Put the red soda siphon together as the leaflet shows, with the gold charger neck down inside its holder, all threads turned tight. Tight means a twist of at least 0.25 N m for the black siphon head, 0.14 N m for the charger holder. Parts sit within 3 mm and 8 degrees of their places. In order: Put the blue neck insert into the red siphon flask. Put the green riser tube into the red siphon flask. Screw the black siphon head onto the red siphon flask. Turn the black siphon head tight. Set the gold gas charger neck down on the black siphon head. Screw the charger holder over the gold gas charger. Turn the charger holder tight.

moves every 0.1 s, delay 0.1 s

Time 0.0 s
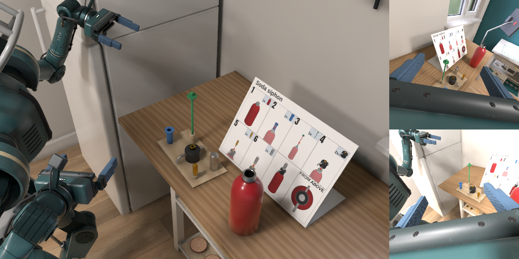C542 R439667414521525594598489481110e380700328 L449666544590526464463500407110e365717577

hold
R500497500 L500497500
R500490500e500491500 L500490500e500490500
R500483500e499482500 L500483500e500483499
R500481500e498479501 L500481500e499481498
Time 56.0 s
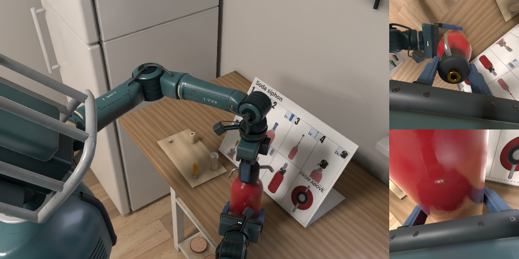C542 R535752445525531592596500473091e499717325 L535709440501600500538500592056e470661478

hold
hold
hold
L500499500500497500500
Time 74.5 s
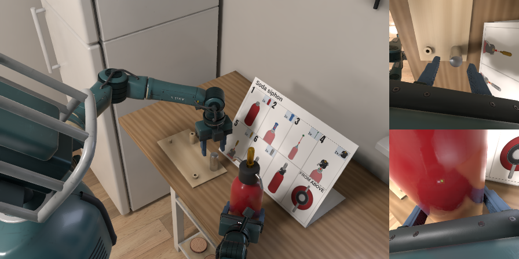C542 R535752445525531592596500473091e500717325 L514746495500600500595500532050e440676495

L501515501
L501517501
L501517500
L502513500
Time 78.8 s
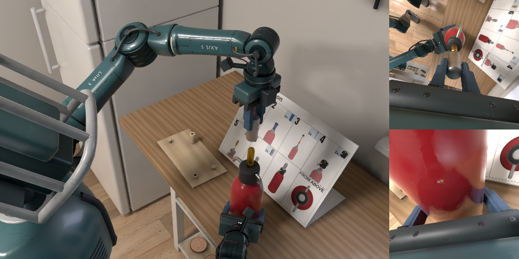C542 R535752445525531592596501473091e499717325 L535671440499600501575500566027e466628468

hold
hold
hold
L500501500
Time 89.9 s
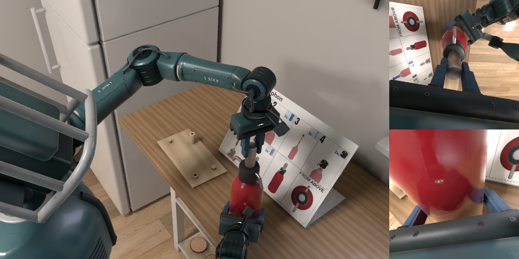C542 R535752445525531592596500473091e499717325 L535692440500600501404500472027e469646475

L500500500499561499500
L500500500499561499500
L500500500499561499500
L500500499499560499500e501502500
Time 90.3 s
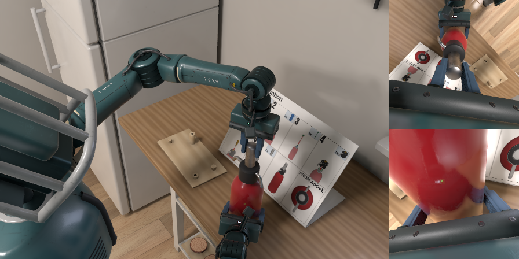C542 R535752445525531592596500473091e500717326 L535692440500600500424500565027e469649476

L500500499499561499500
L500500499499561499500
L500500500499559500500
L500500500499548500500
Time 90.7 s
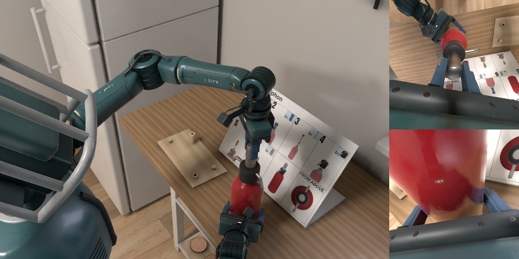C542 R535752445525531592596501473091e500717325 L535692440500600500491500600027e470650476

L500500500499536500500
L500500499499520500500
hold
hold
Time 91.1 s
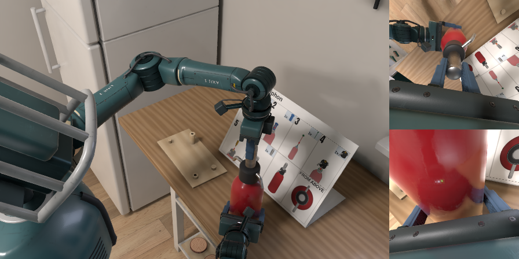C542 R535752445525531592596501473091e500717325 L535692440500600500534500594027e470651476

hold
L500500500499500500511
hold
hold
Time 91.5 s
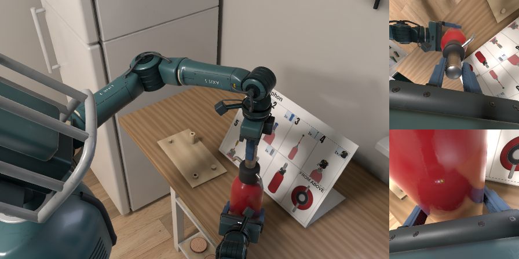C542 R535752445525530592596500473091e499717325 L535692440500600500535500594038e470651476

hold
L499500500500499500500
L499500500500492500500
L500500500500483501500
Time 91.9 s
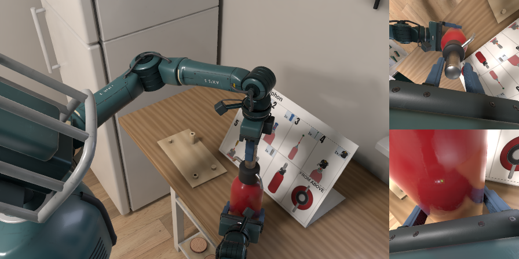C542 R535752445525531592596501473091e499717325 L535692440500600500530500595038e470651476

L500500500500467501500e500496499
L500500499500453501500
L500500500500446501500
L500500500500444501500
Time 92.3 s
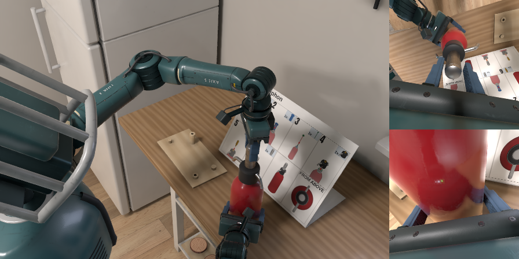C542 R535752445525531592596500473091e499717325 L535692440500600500470500595038e470650476

L500500500500444501500e498494500
L500500500500444501500
L500499500500445501500
L500500500500444501500
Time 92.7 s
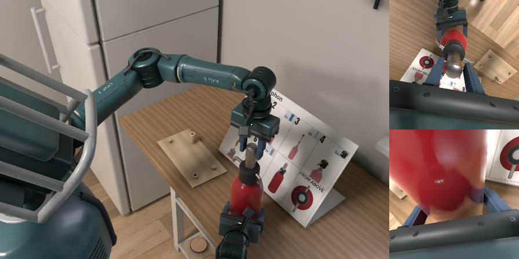C542 R535752445525531592596501473091e499717325 L535692440500600500410500544038e469648476

L500500500500444500500
L500500500500445500500
L500500500499445501500
L500500500499445501500e499493499
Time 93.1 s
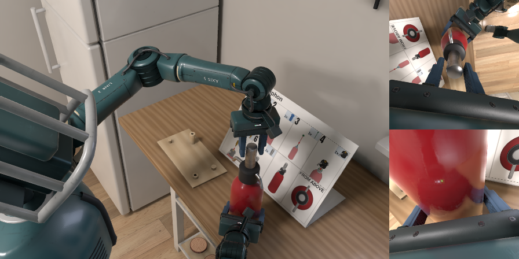C542 R535752445525531592596500473091e499717325 L535692440500600500406500465038e469647476

L500500500500444501500
L500499500500444501500
L500500500500445501500
L500500500500445501500
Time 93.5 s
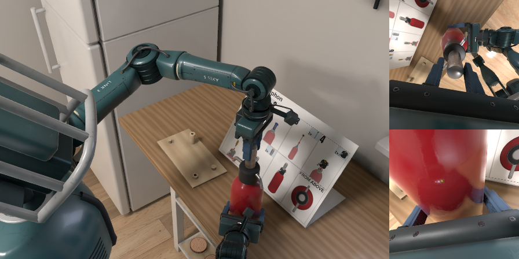C542 R535752445525531592596500473091e499717325 L535692440500600500461500408038e469644475

L500500500500445501500
L500500500500444501500
L500500500500444501500e498492498
L500500499500447501500
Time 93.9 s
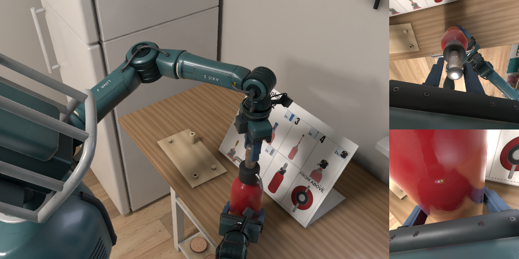C542 R535752445525531592596500473091e499717325 L535692440500600500540500408038e468642475

L499500500500459501500
L499500500500473500500
L500500500500484500500
L500500500500491500477
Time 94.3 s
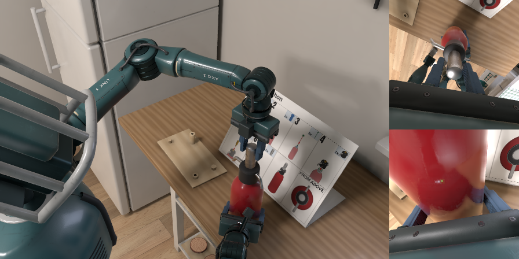C542 R535752445525531592596500473091e499717325 L535692440500600500576500435038e468641474

L500500500
L500500500500499500500
hold
L500500500500502500500
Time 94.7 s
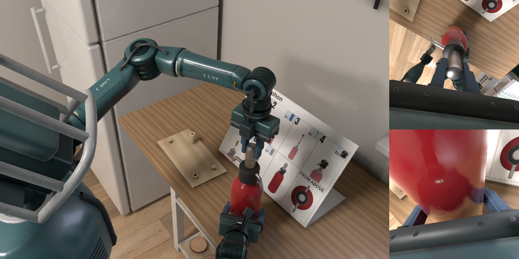C542 R535752445525531592596500473091e500717325 L535692440500600500578500438027e468641474

L500500500500515500500
L500500500500530500500
L500500500500544499500
L500500500500553499500
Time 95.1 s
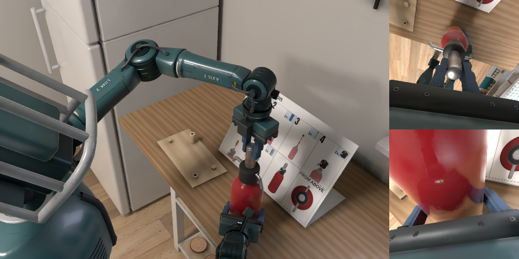C542 R535752445525531592596500473091e499717325 L535692440500600500557500418027e468642474

L500500500500559499500e499504502
L500500501500560499500
L500500500499560499500
L500500500499559499500
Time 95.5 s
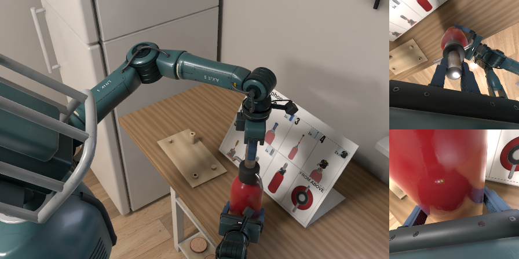C542 R535752445525531592596500473091e499717325 L535692440500600501476500403027e469644475

L500500500499559498500
L500500500499559498500e498503503
L500500500499560499500
L500500500500560499500
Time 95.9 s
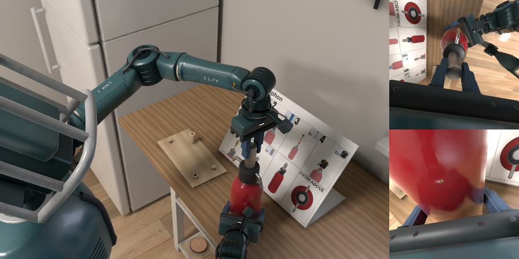C542 R535752445525531592596500473091e499717325 L535692440500600500411500455027e469646476

L500500500500560499500
L500500500499559499500
L500500500499560499500
L500500500499560499500e501502500
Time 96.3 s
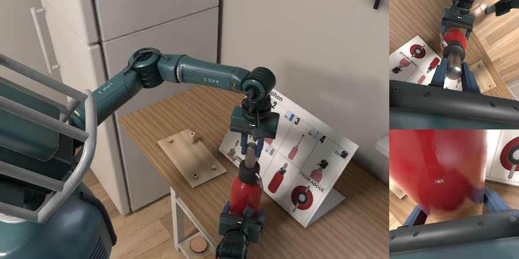C542 R535752445525531592596500473091e500717325 L535692440500600500413500550027e469649476

L500500500500559499500
L500500500500560499500
L500500500499560499500
L500500500499557499500
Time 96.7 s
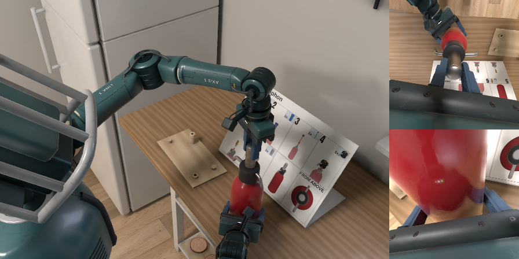C542 R535752445525531592596500473091e500717325 L535692440500600500471500596027e470650476

L500500500499548499500
L500500499499536500500
L500500499499520500500
hold
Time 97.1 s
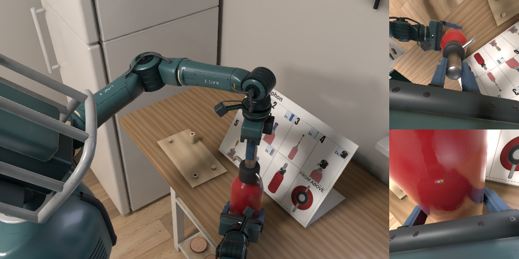C542 R535752445525531592596501473091e500717325 L535692440500600500533500594027e470651476

hold
L500500500499500500511
hold
hold
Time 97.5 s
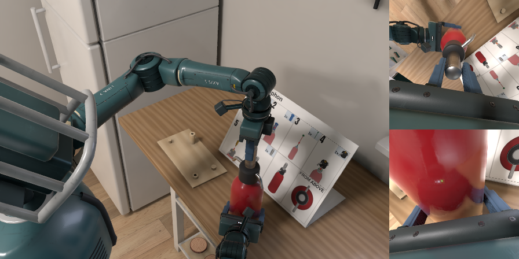C542 R535752445525531592596501473091e499717325 L535692440500600500535500594036e470651476

hold
L500500500500498500500
L500500500500492500500e499496500
L500500500500483501500
L500499500500467501500
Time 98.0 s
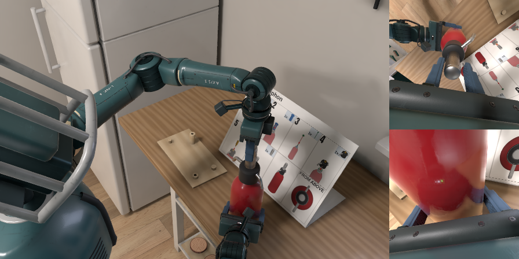C542 R535752445525531592596501473091e499717325 L535692440500600500531500595038e470651476

L500500500500452501500
L500500500500445501500
L500500500500444501500
L500500500500444501500
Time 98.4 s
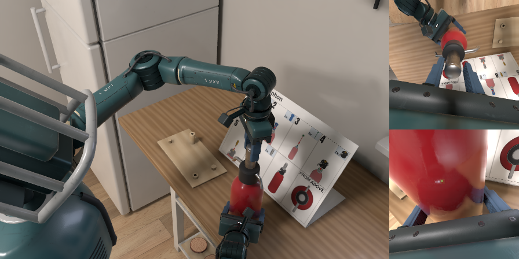C542 R535752445525531592596500473091e499717325 L535692440500600500470500595038e470650476

L500500500500444501500e498494500
L499500500500444501500
L500499499500444500500
L500500500500444501500
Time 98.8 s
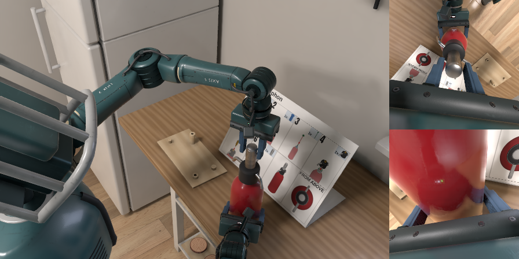C542 R535752445525531592596501473091e499717325 L535692440500600500410500543038e469648476

L500500500499444501500
L500500500500443501500
L500500500500444501500e498493499
L500500500500444501500
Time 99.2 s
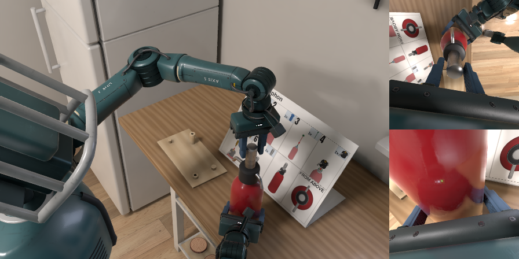C542 R535752445525531592596500473091e499717325 L535692440500600500411500454038e469646475

L500500500500444501500
L500499500500443501500
L500500500500444501500
L500500500500444501500
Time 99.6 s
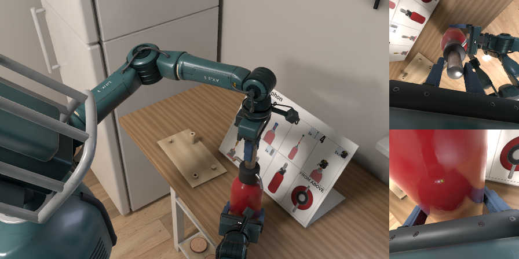C542 R535752445525531592596500473091e499717325 L535692440500600500473500404038e469644475

L500500500500444501500
L500500500500444501500e498492499
L499500499500446501500
L499500500500458501500
